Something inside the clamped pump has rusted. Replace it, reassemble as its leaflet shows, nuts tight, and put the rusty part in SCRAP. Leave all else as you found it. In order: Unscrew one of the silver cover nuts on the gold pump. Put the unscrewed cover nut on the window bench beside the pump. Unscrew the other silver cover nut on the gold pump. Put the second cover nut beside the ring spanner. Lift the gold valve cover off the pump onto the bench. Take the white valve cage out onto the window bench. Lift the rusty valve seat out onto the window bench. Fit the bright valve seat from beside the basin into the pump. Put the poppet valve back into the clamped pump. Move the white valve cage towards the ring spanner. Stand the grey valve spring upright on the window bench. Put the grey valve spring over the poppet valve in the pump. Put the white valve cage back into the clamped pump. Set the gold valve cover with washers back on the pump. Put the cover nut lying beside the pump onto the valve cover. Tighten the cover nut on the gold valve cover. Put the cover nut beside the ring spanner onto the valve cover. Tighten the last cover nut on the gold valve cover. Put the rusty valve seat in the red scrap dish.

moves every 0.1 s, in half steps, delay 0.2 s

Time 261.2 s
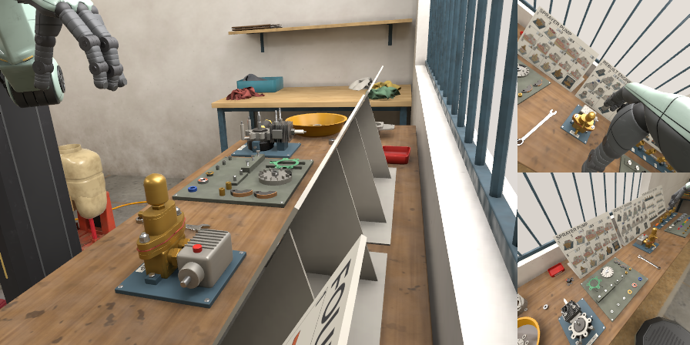C518 R435515409500600500595500469115t519487648i527625649m505626650r484626645e386519469

hold
Rm500498500
Ri497500500m500477498r500488501
Ri495500500m501448482r500451492
Ri493500499m502437455r502430465
Rm502455450r503442438
Rm502482466r503475446
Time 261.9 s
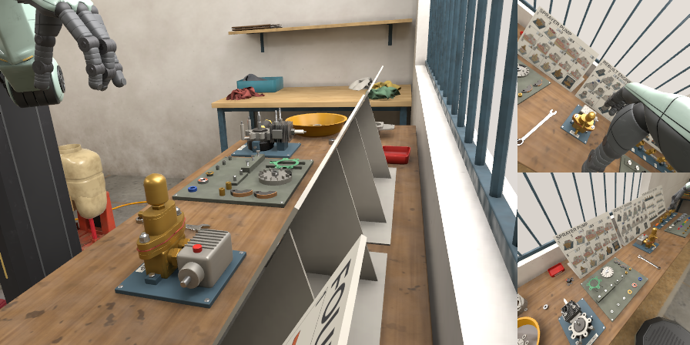C518 R435515409500600500595500469097t519487648i523624649m506583639r483590642e386519469

Rr501496472
Rm500499493r500500492
Ri500501500m500499494
R503502497t500503501i500497500m500500496
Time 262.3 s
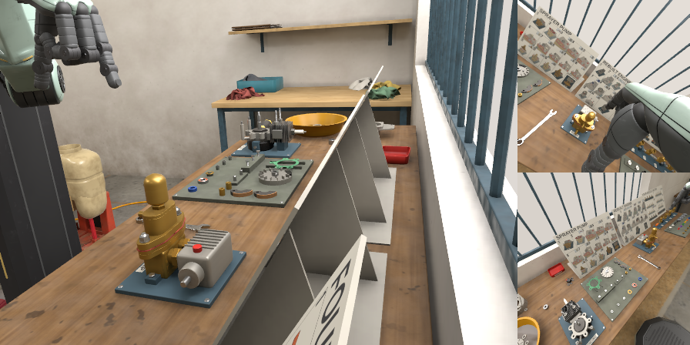C518 R435515409500600500595500469081t520487647i520621650m508553595r486549581e386519469

R506506493t500507501i500493500
R513514486t500510501i500491500
R523524477500502500500t500511500i500491500
R528530468t500510500i500490500
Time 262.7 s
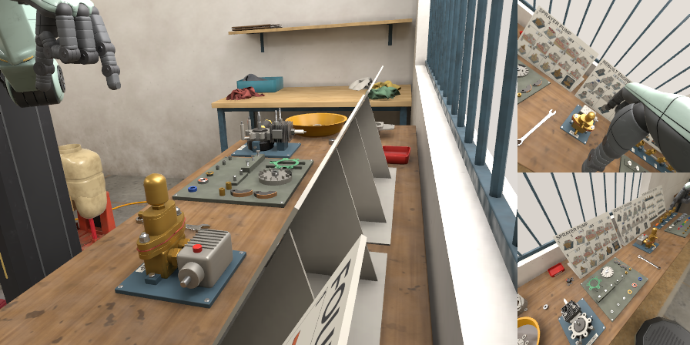C518 R436516407500600500595500470072t520492649i520615650m508553590r487548580e386519469

R532534464500502500500t500510500i500490498
R534536463t500510500i500490492
R535536461497504499500t500510495i501490486
R535536461t501510488i502491484
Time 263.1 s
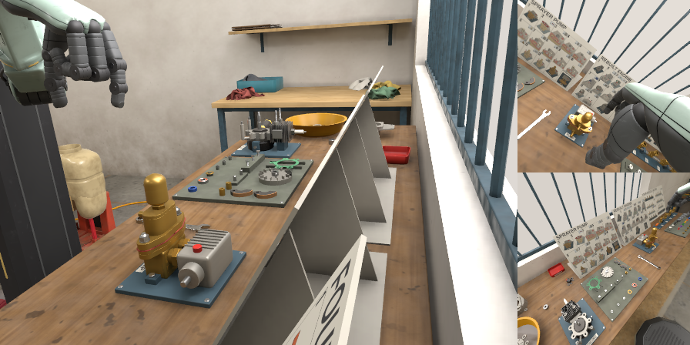C518 R442523400500600501595501468052t520506649i520601649m508553590r487548580e389518468

R533536462497502499500t501509484i502491489
R533538462497502499500t501507486i501491495
R532540464497504499500t501508491i501491499
R528540468t501509496i501495500
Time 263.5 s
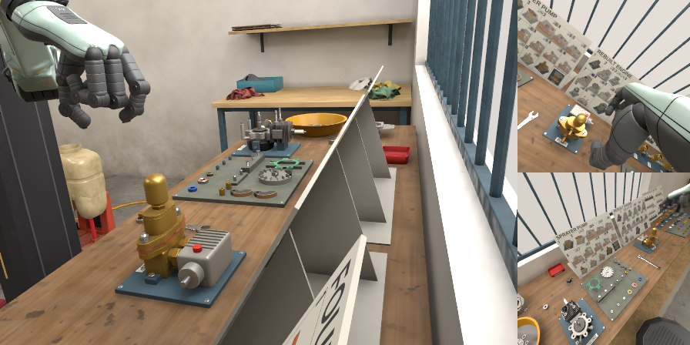C518 R450531392500600501594501467032t521519635i522588631m508553590r487548580e392515465

R524540474t501510499i501495500
R514532483i500496500
R506524493t500502500i500496500
R501512497t500501500
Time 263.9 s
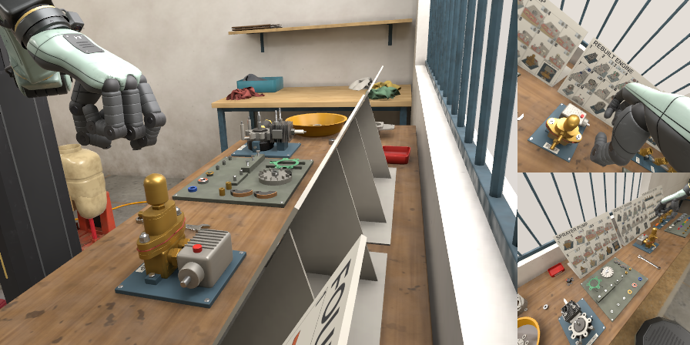C518 R456540385500600501594501465017t522530629i523580631m508553590r487548580e394514464

R500504500t500502500
Rt500504500
Rt500501499i500498499m500500499r500500499
Rt500505497i501494497m500500496r500500497
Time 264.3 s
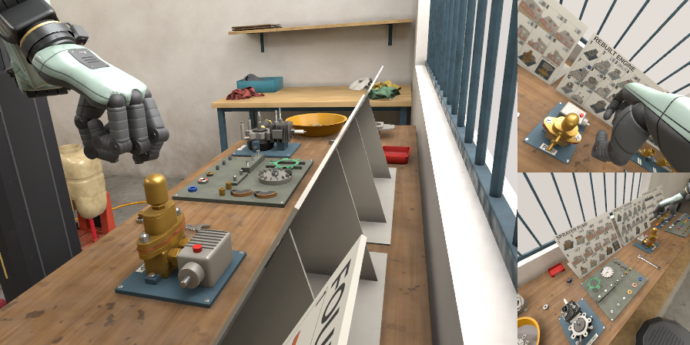C518 R456542385500600500594500465012t522533629i523577631m508553590r487548580e393514465

Rt500500499i500499500m500500501r500501500
Rt500500501i500502501m500500502r500500501
hold
hold
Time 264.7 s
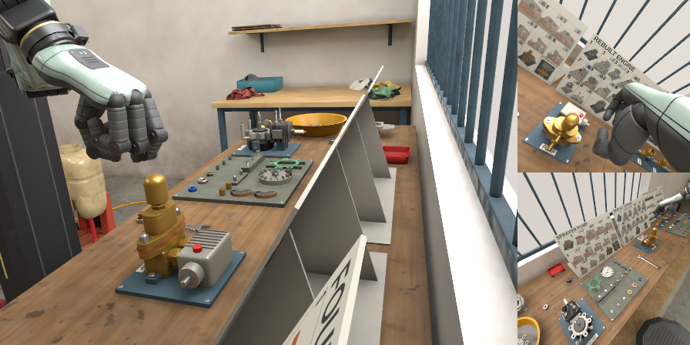C518 R456542385500600500594500465008t522536628i524574630m508552589r487549579e393514465

R501510502502500499500
R501524502506500498500
R502548504509498496500
R504572505512496493500
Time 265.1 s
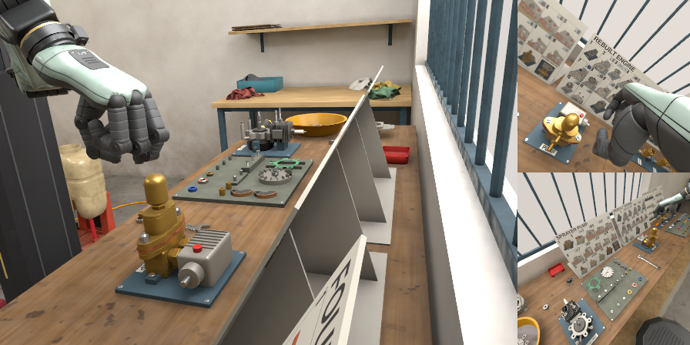C518 R456544385501600501594500465010t522536629i524577631m508553590r487548580e393514465

R504588505514496492500
R502592504512496493500
R501576502507498495500
R498554501
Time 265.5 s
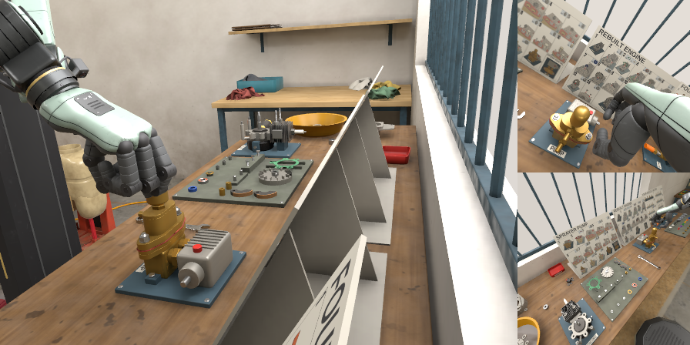C518 R457560386505599511595499468010t522536629i524577631m508553590r487548580e392514464

R498534501
R501522502
R501514502
R500512500
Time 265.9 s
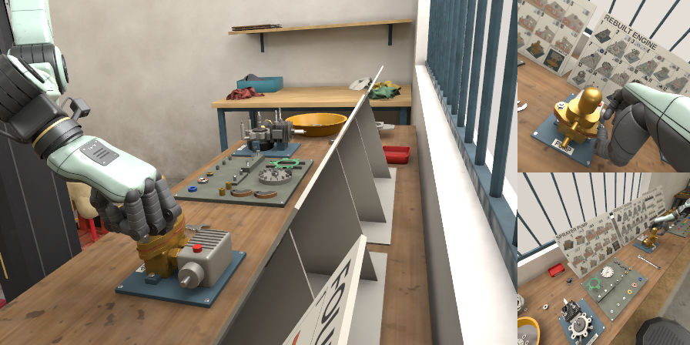C518 R457572386506599513595498468010t522536629i524577631m508553590r487548580e391514464

R500510500
hold
hold
R494496481i500498500
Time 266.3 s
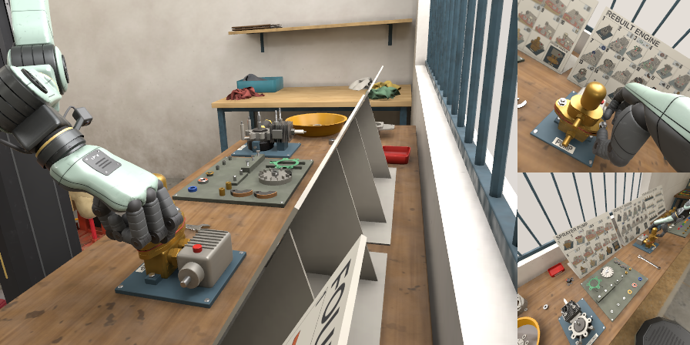C518 R457574386507599513595498468010t522536629i524577631m508553590r487548580e391514464

R489492465t500501500i500499500
R493494473t500505498i500496498m500500498r500500499
R496498491t500506498i500496498m500500497r500501497
Rt500502500i500498500m500500501r500500501
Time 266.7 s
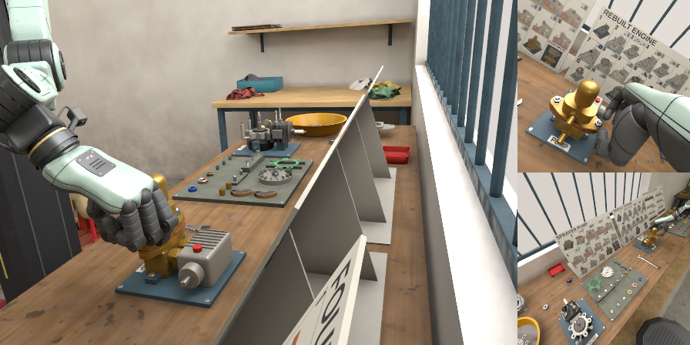C518 R456573382506599513595498468009t522536629i524575630m508553590r487548580e392510459

Rt500501500i500498500m500500501r500500501
R500500500t501509496i502490496m500500498r500500499
Rt500499501i500500501m500500501r500500501
Rt500502500i500499500m500500501r500500501
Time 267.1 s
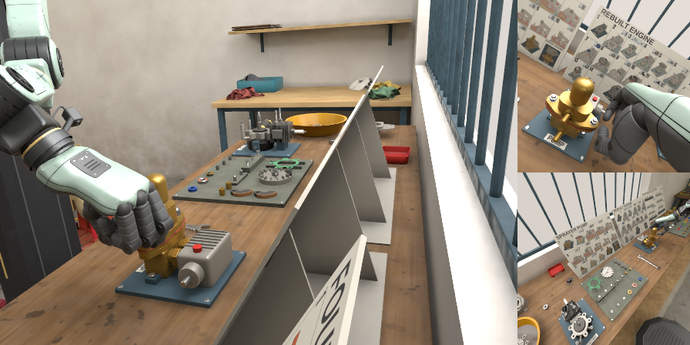C518 R456573382506599513595498468002t523541628i524572629m508553589r487548579e392511459

Rt499496503i499505503m500500502
R496498502
R485500506
R479500516
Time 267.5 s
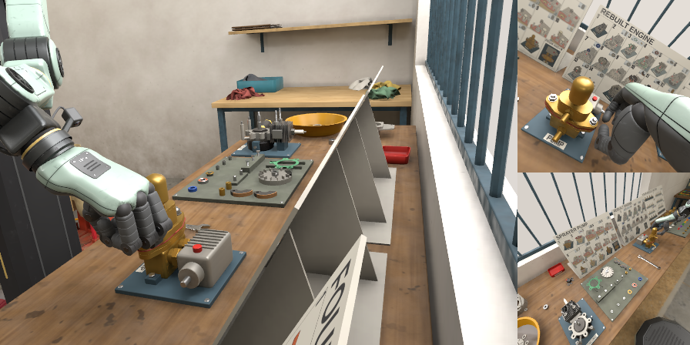C518 R456573381506599513595498468000t522542628i524571630m508552589r487549580e391511459

R494500546t500499500
R520500567i500501500
R545504553
R567506534
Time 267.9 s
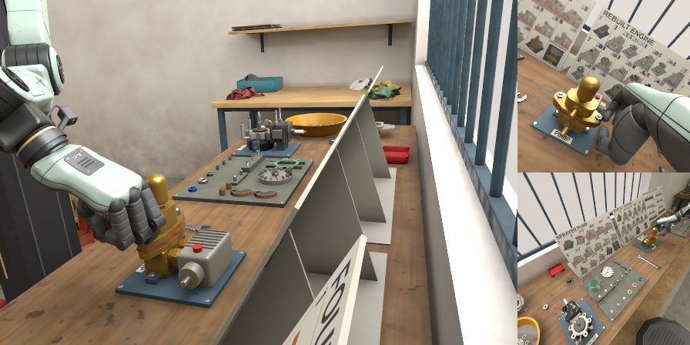C518 R452572385507599510594497467003t522541629i524573632m508552589r487549580e389517467

R554504503i500501500
R527498482i499507503
R480496485t502503499
R455498506t503505498
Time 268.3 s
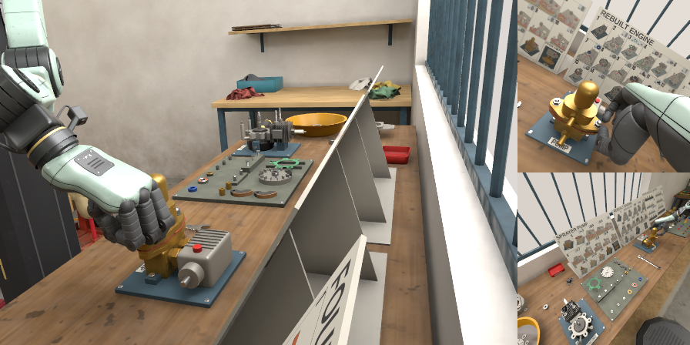C518 R459573384507599514595498468006t520536630i524571630m508552590r487549580e393512462

R467502536
R500504552t501500500
R534506540i501494498
R548506510t499499500i501492497
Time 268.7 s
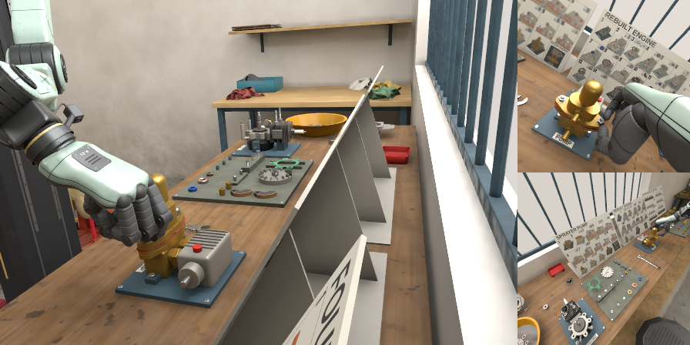C518 R454572388507599512595497468005t523541628i523578633m508552590r487549580e390517468

R526498465i501494497
R491500434
R463500450t499507497i500497499m500500498r500500498
R458500494t498510496i501496499m500499496r500500496
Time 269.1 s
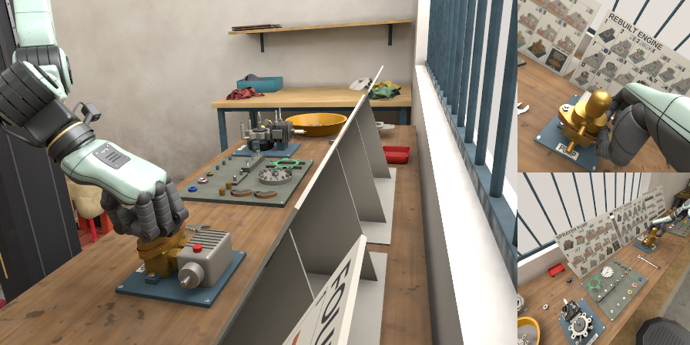C518 R459573387506599513595498469008t526534630i524571629m508552590r487549580e393511461

R484502548t500501500i500503501m500500501r500500501
R517496575i499504502r500500502
R543500553
R568506531i500501500
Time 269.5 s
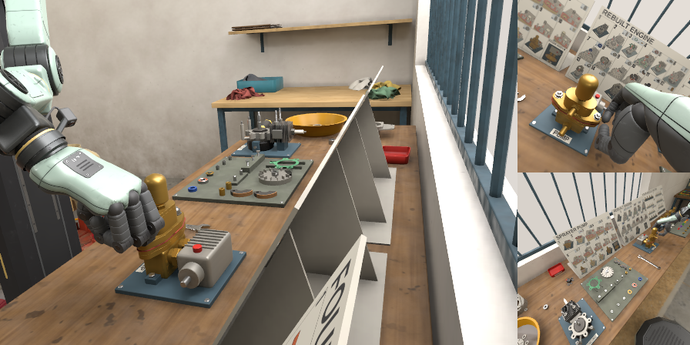C518 R452572385506599511594497467000t523542627i524570630m508552588r487548579e388517467

R557504501
R531498480500492500500i498510504
R484498483
R458496503497500499500t500506498i500501500
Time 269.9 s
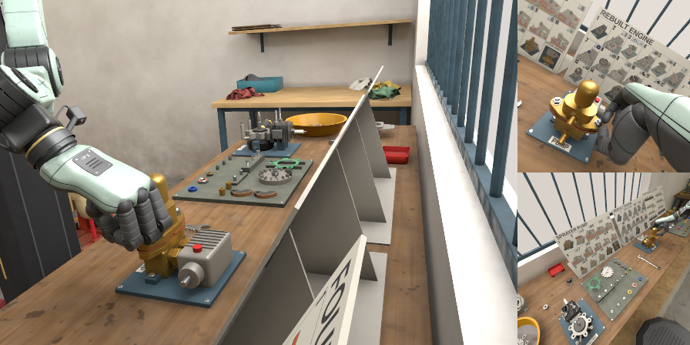C518 R459573384507599514595498468007t521536630i524572630m508552590r487549580e393512461

R468496531t501504498i500499500
R499502555502502499500t500501500
R536506543t500499500i501495498
R548508510i501492497
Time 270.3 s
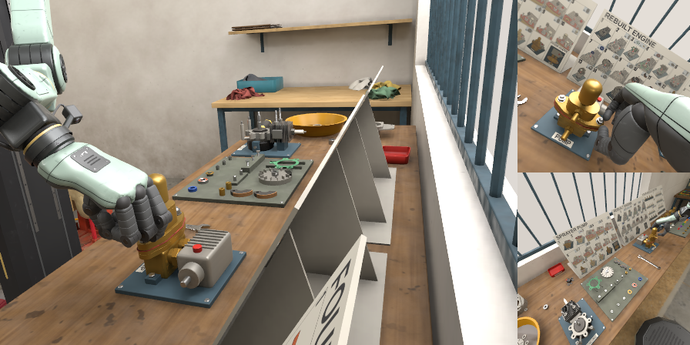C518 R454572387508599512595496468005t522541628i523578633m508552590r487549580e389517468

R526500465i501494498
R491500434t502504499i500498500
R464498452t500506498i500501500
R459500496t498507498
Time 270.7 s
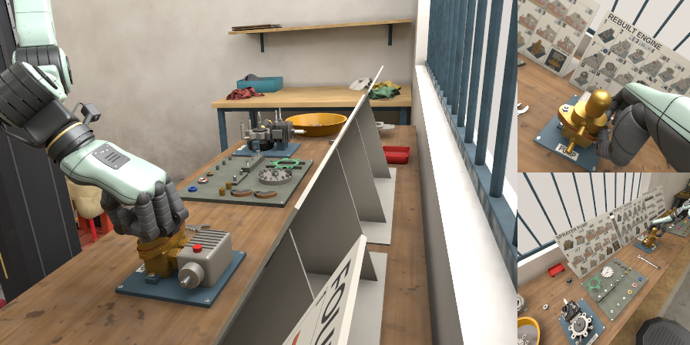C518 R459573386507599513595498468008t526534630i524571630m508552590r487549580e392511461

R482502549t500502499i500501500
R517498575
R543500553t499499500
R567508534
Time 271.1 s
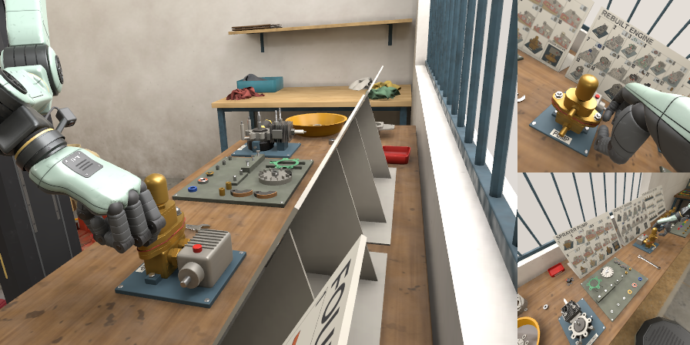C518 R452572385507599511594497466003t523541628i523575632m508552590r487549580e388517467

R555506502504492500500
R527498482501492502500
R481494482t502504499
R456496504
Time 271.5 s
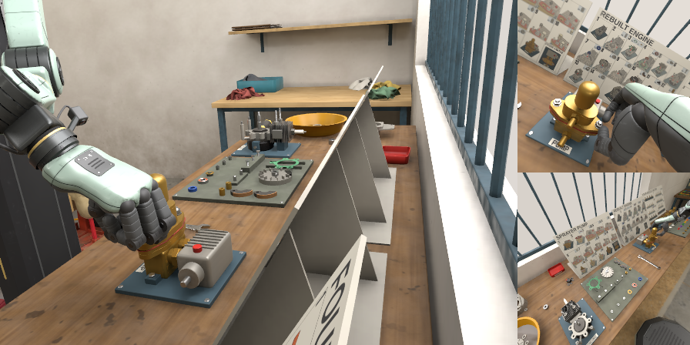C518 R459573384507599514595498468007t520536630i524572630m508552590r487549580e393512461

R466496532t503504498
R499502555502502499500t501501500
R534506544i501495498
R546508511t499499500i501492497
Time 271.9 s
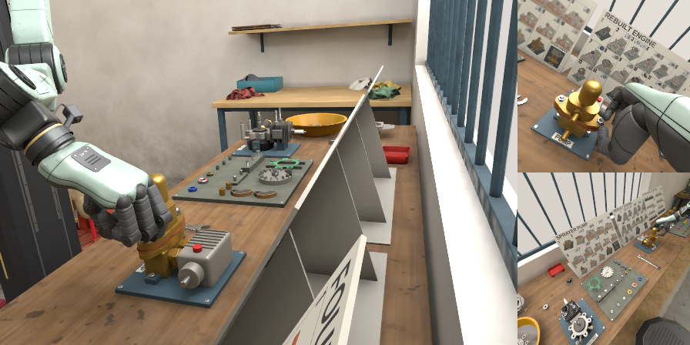C518 R454572387508599512595497468005t523541628i523578632m508552590r487549580e389517468

R526500465i501494498
R493500433i500498499
R464500452t500506498i500501500
R459500496t499507498
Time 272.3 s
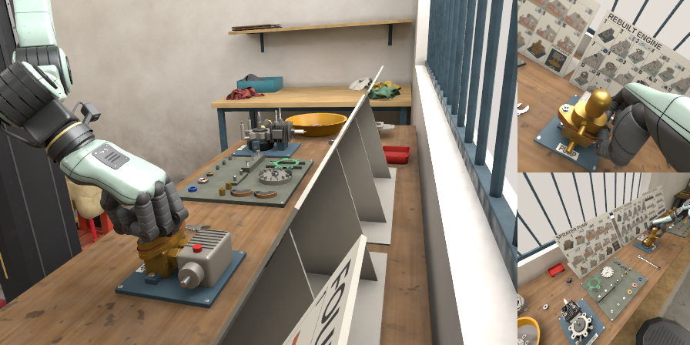C518 R459573386506599514595498468008t525534630i524571630m508552590r487549580e392511460

R482502549t500502500i500501501
R517496575t500499501
R543500553
R567508534
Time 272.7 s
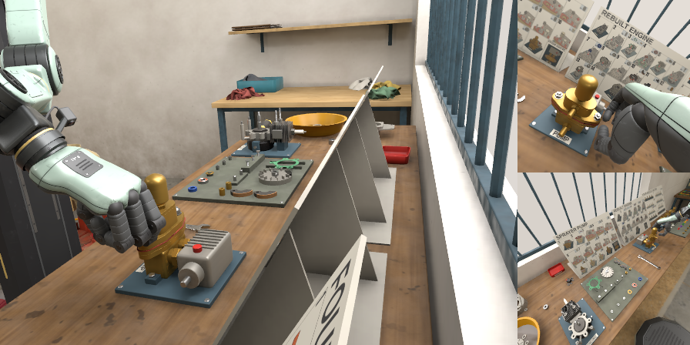C518 R452572385507599511594497466003t523541628i523575632m508552590r487549580e388517467

R554506503503492501500i501499498
R518502477499492503500
R475498474t500506498
R455502491t499508497i499501501
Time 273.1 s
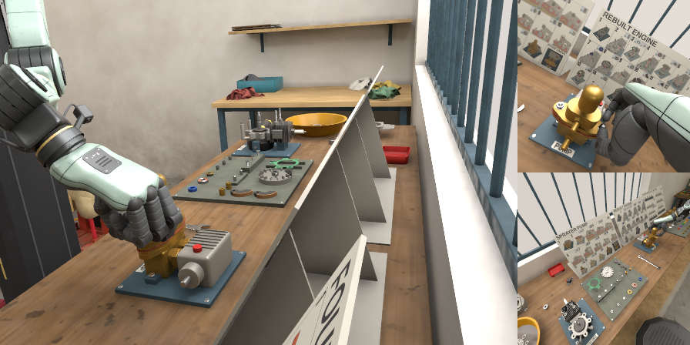C518 R459573385507599513595498468009t523534631i525572630m508552590r487549580e393512461

R471508528500502500500
R505502559t500501500
R541500554t500499500
R559506531i501493497
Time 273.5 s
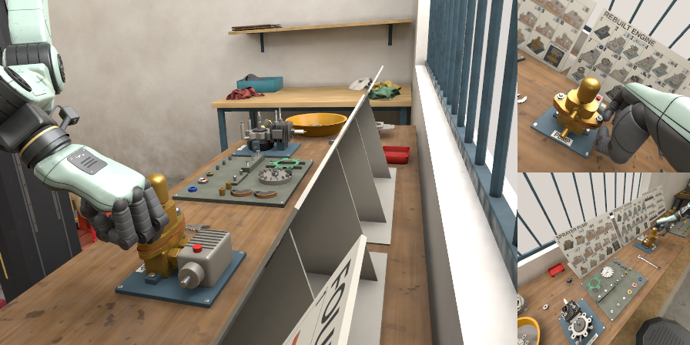C518 R453572385507599511594497467003t522542628i523576632m508552590r487549580e389517467

R532500473i501495498
R494498435i500498499
R462502447t502506498i500501500
R453502487t497509497i500501500
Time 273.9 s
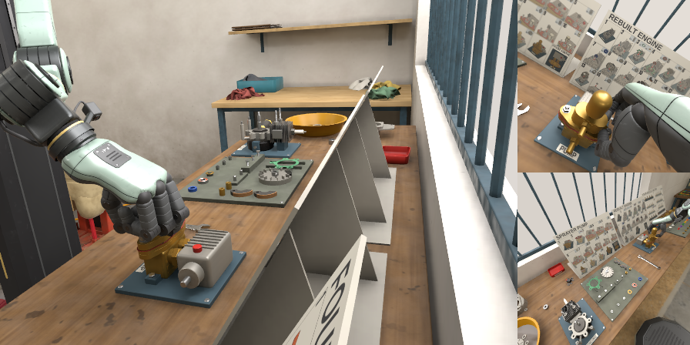C518 R460572387506599513595498469009t524534631i524572630m508552590r487549580e393511461

R481502547t499502499
R518494577
R543498553
R558510529i502492497
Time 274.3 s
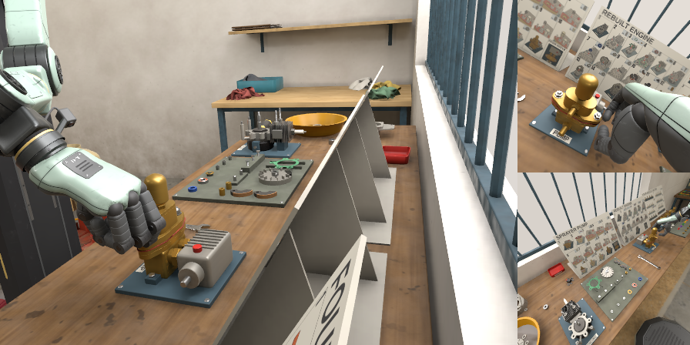C518 R453572385507599510594497467003t522542628i523576632m508552590r487549580e389517467

R526502465i501494498
R495500433i500497499
R478498444t501506498i499500500
R481498476t498509497i500501500
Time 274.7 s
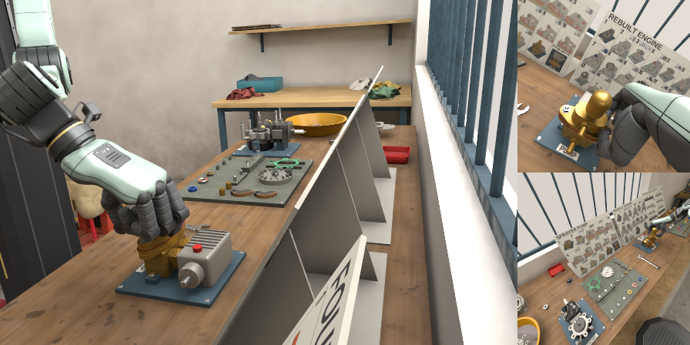C518 R459573387506599513595498468009t525534631i524572630m508552590r487549580e393511461

R487502501t500502499
Rt499500500
hold
Rt500499501
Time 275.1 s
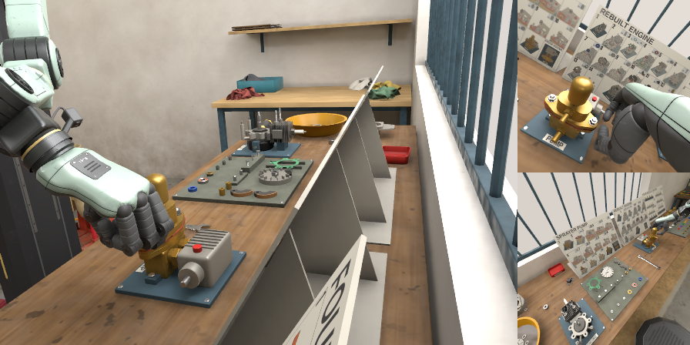C518 R456573382507599513595498468001t523542628i524572630m508552590r487549580e392511459

hold
hold
hold
hold
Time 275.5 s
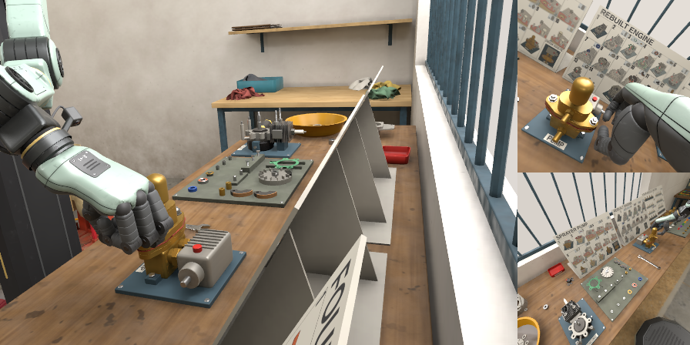C518 R456573381507599513595498468003t522541629i524572630m508552590r487549580e392511459

hold
R485500505
R476500515
R494500546
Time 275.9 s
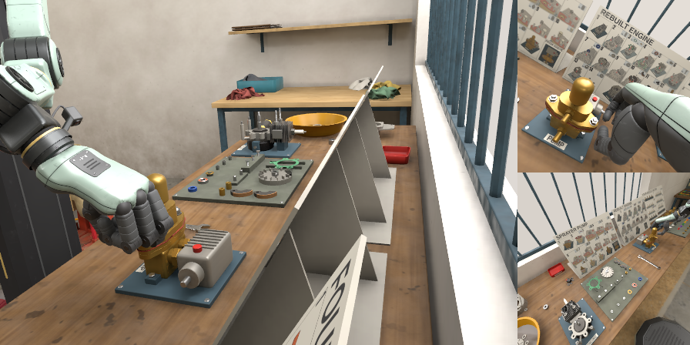C518 R455572382507599513595498468003t522541629i524572630m508552590r487549580e391511460

R519500568
R542504552i500500501
R565508533i501497499
R552506503
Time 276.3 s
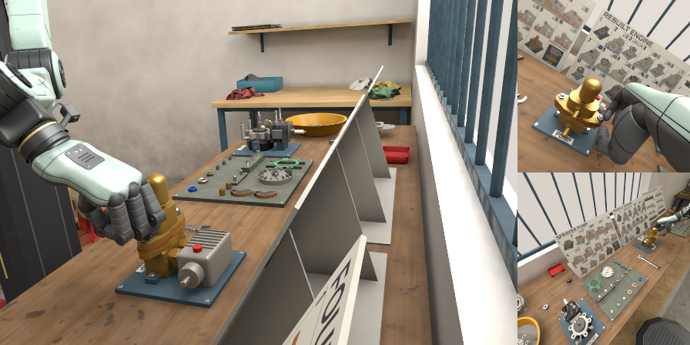C518 R452572385507599510594497465004t523540629i524575631m508552590r487549580e389517467

R524502481
R478498479
R453498503t502505498
R468498531t502504498
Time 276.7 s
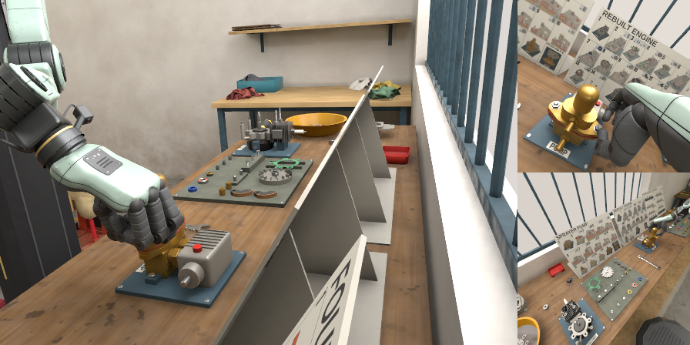C518 R459573383506599513595498468006t521537630i524572630m508552590r487549580e392511460

R502502556t500501499
R535506546
R547508513i501493498
R525500463i501494498
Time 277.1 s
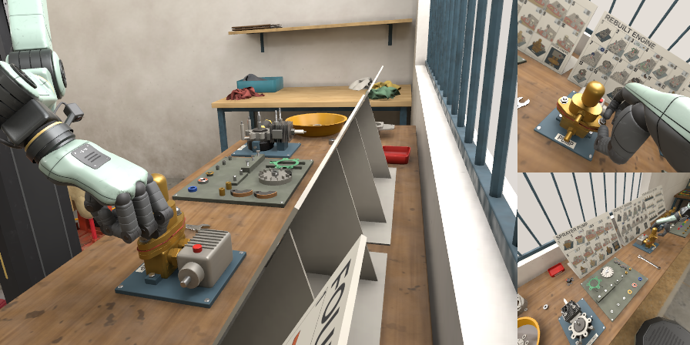C518 R455572390507599512595497468004t523541628i523577632m508552590r487549580e390518469

R491502434t503504499i500497499
R464500452t500505499i499500500
R459502496t499506498
R484502548t499501500i500502501
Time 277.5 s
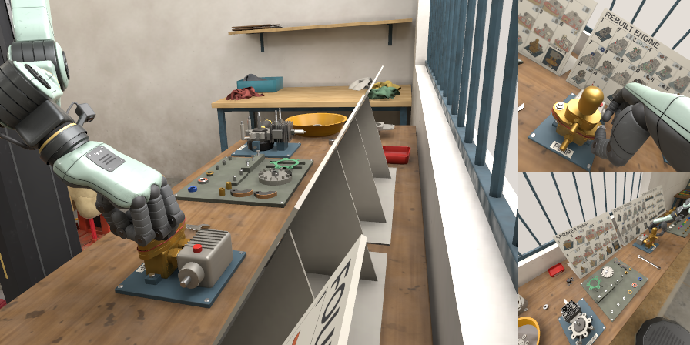C518 R457572382507599513595498468004t523538629i524571630m508552590r487549580e392511460

R517496575
R543498553
R565508535i501496497
R542508492501494502500i501493497
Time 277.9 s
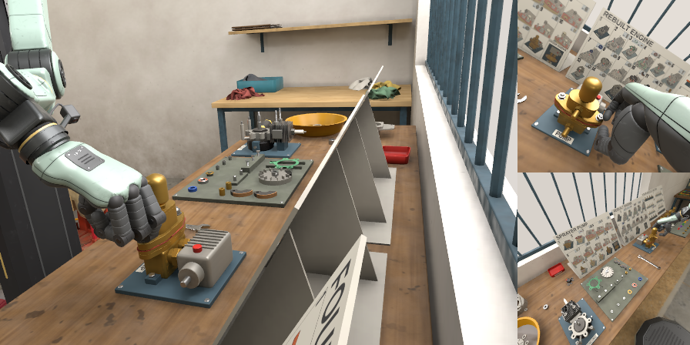C518 R452572385507599510594497465005t522541629i523577633m508552590r487549580e389517467

R497496442i500498499
R461498449t501507497
R449498478t496510496
R476504536t499504498
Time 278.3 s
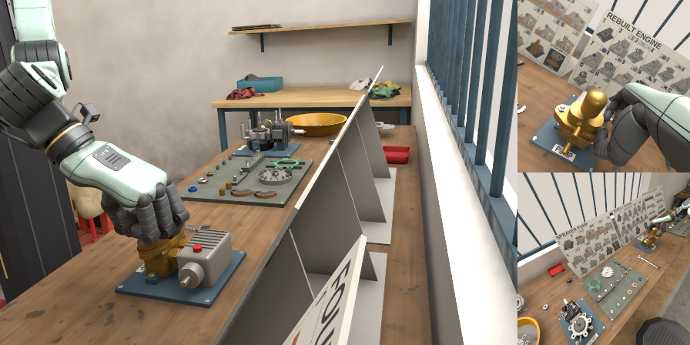C518 R458572384507599512595498469008t524534631i524572630m508552590r487549580e392511460

R516498574t499500500
R543496555
R564508536t500499501
R551506502
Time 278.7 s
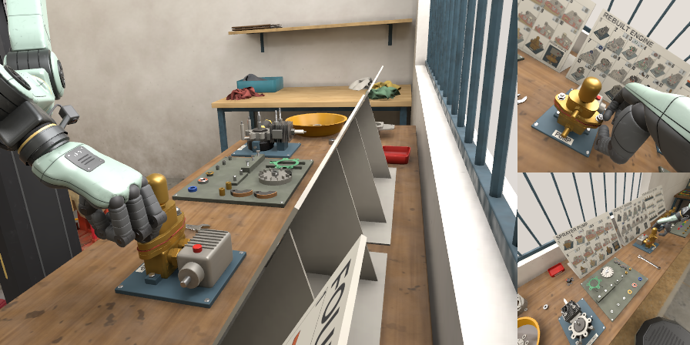C518 R452572385507599510594497465004t522541628i523576632m508552590r487549580e389517467

R504498450
R465496454t499506498
R449500478t495509496
R474506531
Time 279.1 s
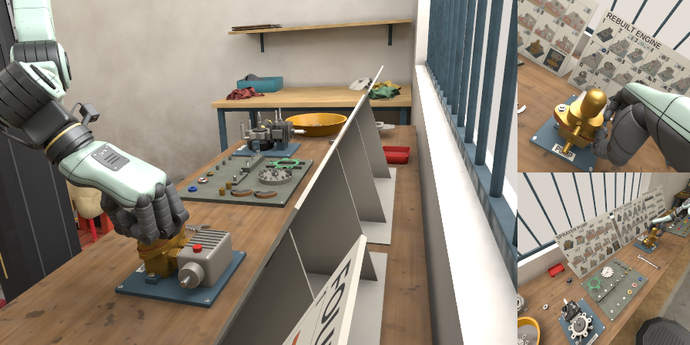C518 R458572385506599513595498469009t525534632i524572630m508552590r487549580e392511460

R514498568t500501499
R543496553t500499500
R549504518
R525502461t500499501i501495498
